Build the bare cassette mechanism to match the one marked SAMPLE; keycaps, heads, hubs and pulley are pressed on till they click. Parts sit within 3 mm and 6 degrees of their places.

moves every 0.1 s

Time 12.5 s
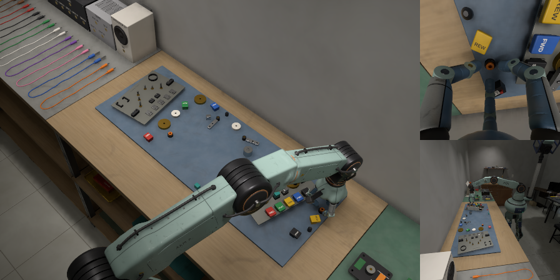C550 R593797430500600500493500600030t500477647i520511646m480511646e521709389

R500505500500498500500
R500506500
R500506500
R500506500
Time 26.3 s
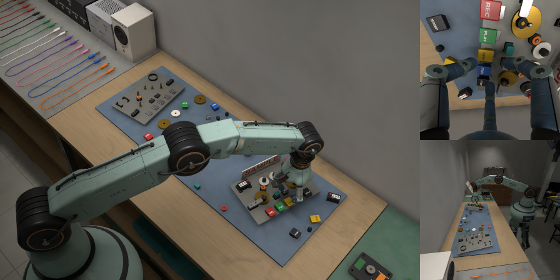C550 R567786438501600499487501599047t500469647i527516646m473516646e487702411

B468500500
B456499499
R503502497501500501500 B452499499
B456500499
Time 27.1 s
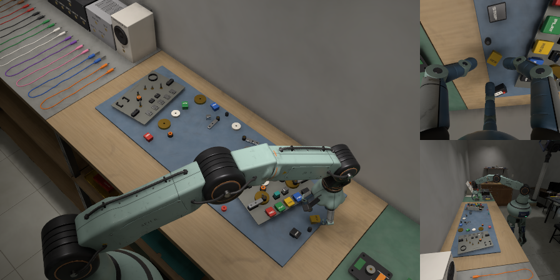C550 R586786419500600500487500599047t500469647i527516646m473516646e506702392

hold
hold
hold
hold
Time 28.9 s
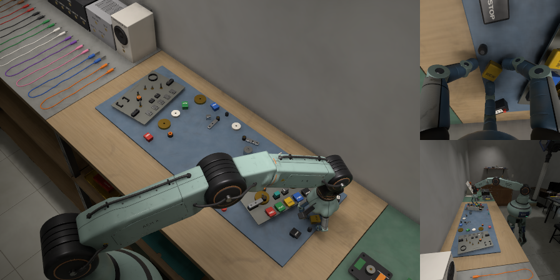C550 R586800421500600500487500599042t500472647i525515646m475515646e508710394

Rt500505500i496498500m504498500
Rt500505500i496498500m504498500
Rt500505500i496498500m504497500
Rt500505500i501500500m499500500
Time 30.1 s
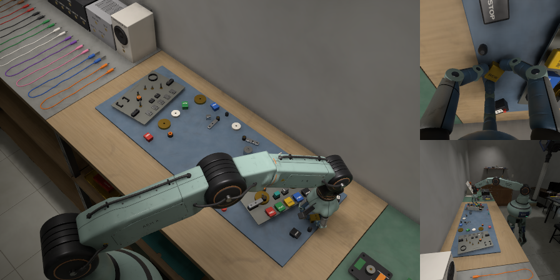C550 R586800421500600500487500599026t500490647i523513647m477513647e508710394

Rt500505500
Rt500501499i498499499m502499499
Rt500505497i492496497m508496497
Rt500508495i487493495m513493495
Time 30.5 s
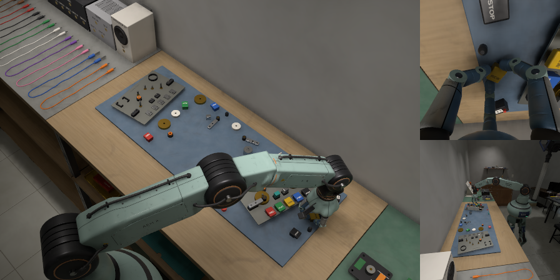C550 R586800421500600500487500599022t500493646i522512646m478512646e508710394

Rt500510495i485492494m515492494
R500496500
R500489500
R497477502500501500500
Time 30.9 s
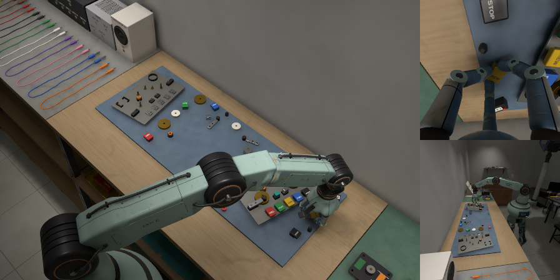C550 R586798421500600500487500599018t500495645i520511646m479511646e507709394

R493464506500502500500
R483461517500504500500
R468467531500507500500
R457479541501509501500
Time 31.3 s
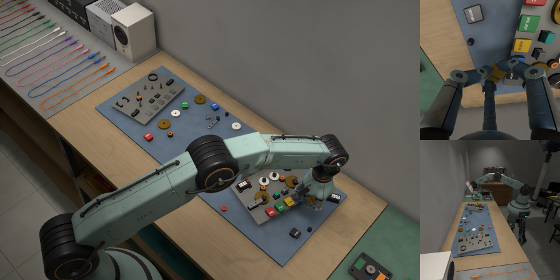C550 R578783428501600500494500600018t500495645i520511646m479511646e501694397

R453490544501509501500
R453497544500510500500
R452499545501511500500
R451499546501512500500
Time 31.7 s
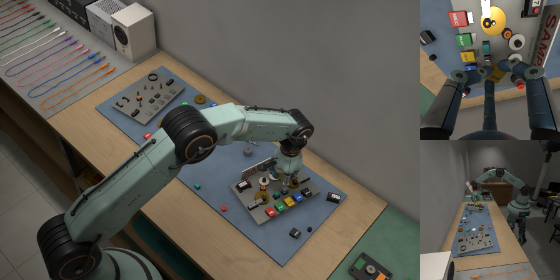C550 R557781447502600501509499600018t500495645i520511646m479511646e488682407

R452500545501512501500
R452500545501512501500
R453500545501512500500
R452500546501513500500
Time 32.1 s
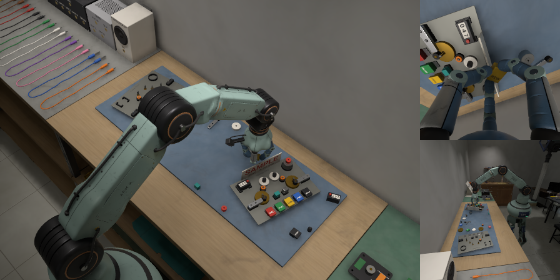C550 R539780465502600502525498597018t500495645i520511646m479511646e476677417

R452500545502513501500
R451500546502512501500
R452499545501511501500
R451499546501510500500
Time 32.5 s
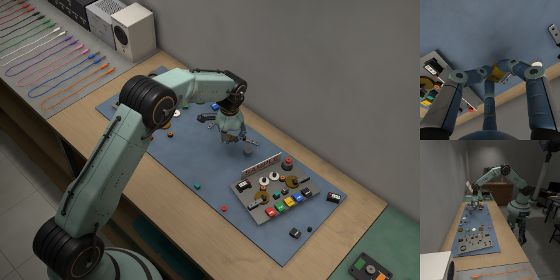C550 R515780487503600503544496590018t500495645i520511646m479511646e465677426

R451500546501510500500
R456506541501508501500t500507496m515494494
R462514536501507501500
R474519526501505500500
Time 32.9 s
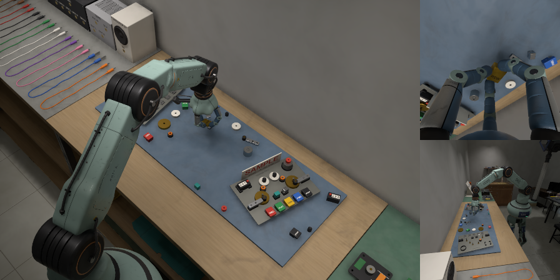C550 R496783505503600503556496583018t500495645i520511646m480511646e456683435

R486520513501503500500
R495516504
Ri485494494
hold
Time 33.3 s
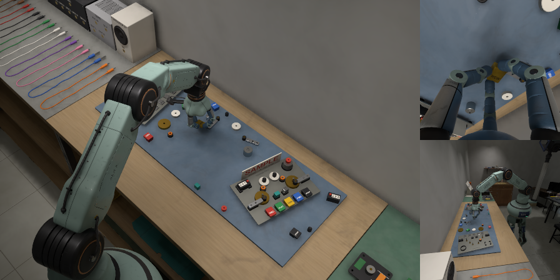C550 R492789508503600504558495581018t500495645i521511646m480511646e455687438

R500500500501500500500
hold
hold
B504500500
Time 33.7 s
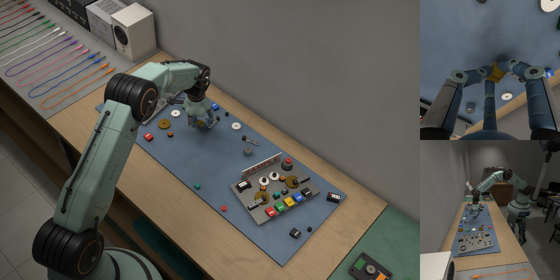C550 R492789508503600504558494581018t500495645i520511646m480511646e455686438

B514500500
B527499499
B541498499
B552498499
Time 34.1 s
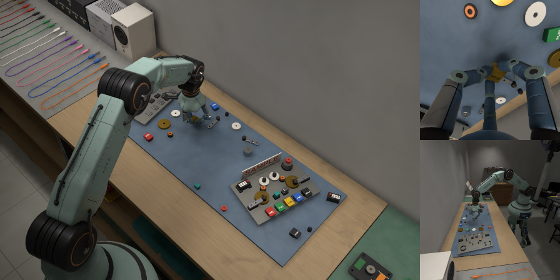C550 R486789515503600505558494581018t500495645i520511646m480511646e448686445

B558498499
B559498499
B559498499
B553498499
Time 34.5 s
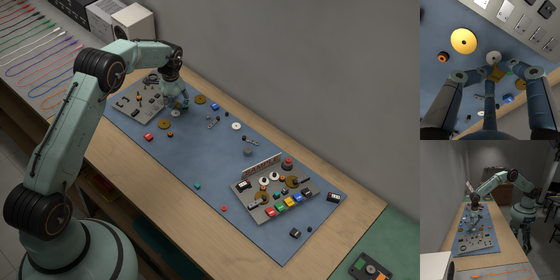C550 R468789534503600504558494581018t500495645i520511646m480511646e430686464

Rt500506497i484494493 B545498499
B533499499
B519500500
hold
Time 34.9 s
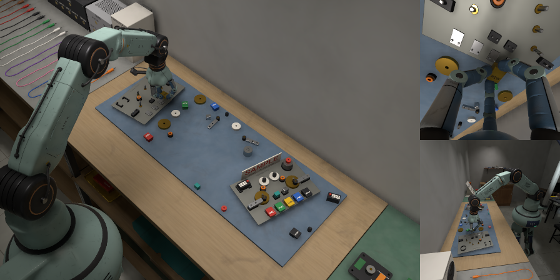C550 R457790546504600504558495581018t500495645i520511646m480511646e420686475

hold
hold
hold
hold
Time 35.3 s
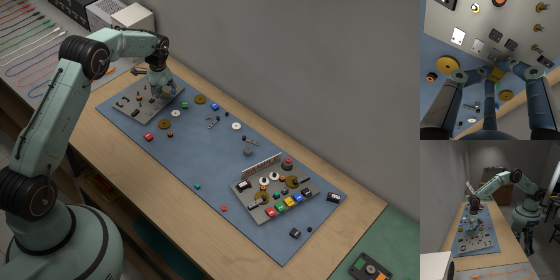C550 R458789545503600505558494581018t500495645i520511646m479511646e420686475

hold
hold
R499504498501500500500
R496508496502499500500
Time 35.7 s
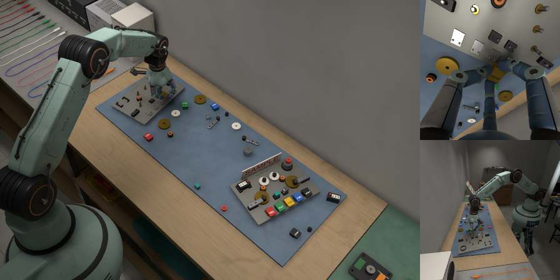C550 R458790545503600505558494581018t500495645i520511646m479511646e420686475

R496509496
R497508496
hold
hold
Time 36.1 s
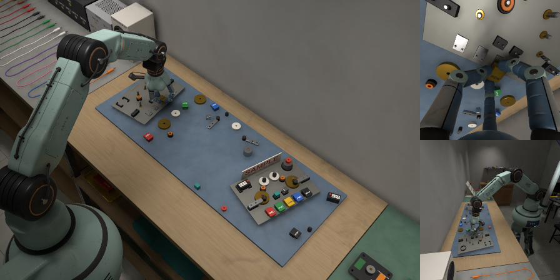C550 R456793543503600506558493581018t500495645i520511646m479511646e419685474

R500500500
hold
hold
R500502500501500499500
R500503500502499499500
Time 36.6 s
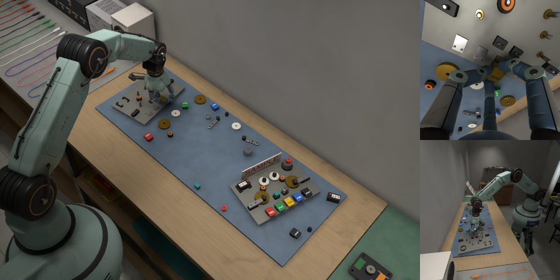C550 R456794543504600507557492581018t500495645i520511646m479511646e419685474

R500504500
R501505500
R501506501
R500505500
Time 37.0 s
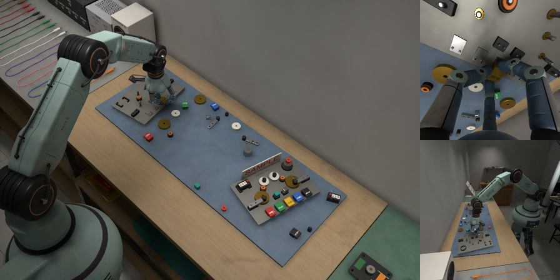C550 R456796543504600508557491582018t500495645i520511646m479511646e420686475

hold
hold
hold
R500502500t500510495i479491489m521491489
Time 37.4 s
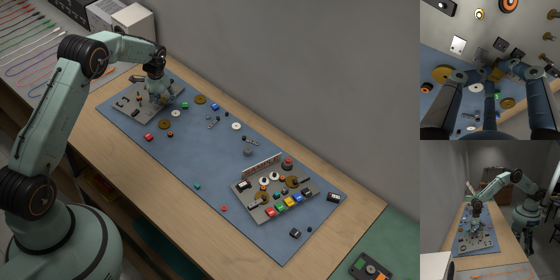C550 R456796543504600508557491582018t500495645i520511646m479511646e419686475

R500505500t500513492i475489486m525488486
R500507500
R500508500i475489486
R500510501m525489486
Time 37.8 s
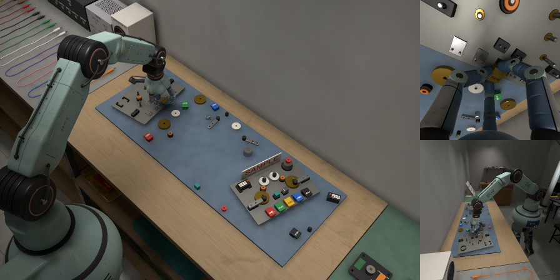C550 R456797543504600509557490582017t500496645i519511645m480510645e420686475

R500512501
R500514500t500515491i477488488m523488488
R500516500
R501500502499500500500
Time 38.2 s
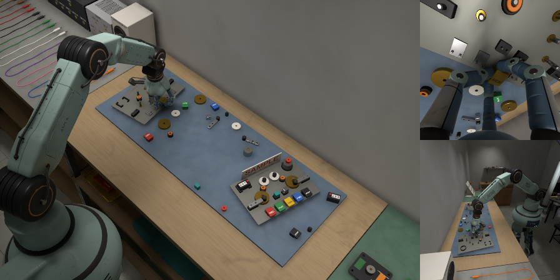C550 R456798543505600509557490582014t500498643i520509645m480509645e420687475

hold
hold
hold
hold
hold
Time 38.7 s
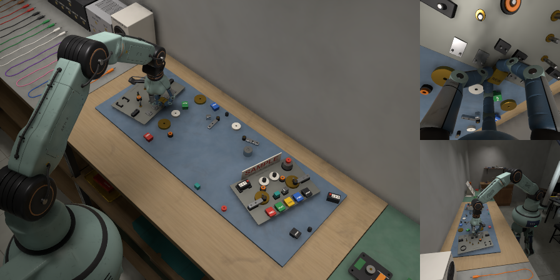C550 R456797543504600508557491582015t500498644i520508645m480508645e419687475

R500500501
hold
hold
R501500501
R500500500
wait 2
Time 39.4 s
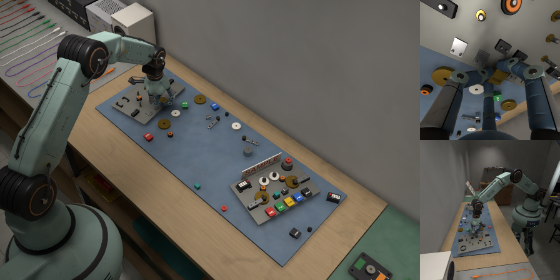C550 R456797543505600508557491582015t500498644i520509646m479509645e419686475

hold
Rt500509494i483492492m517493492
Rt500503498i495498498m505498498
Rt500499500i501501500m499501500
Rt500497500i503502500m497502500
Rt500493500i504503500m496503500
Rt500476501i510507500m491507500
Rt500478502i507506501m492507501
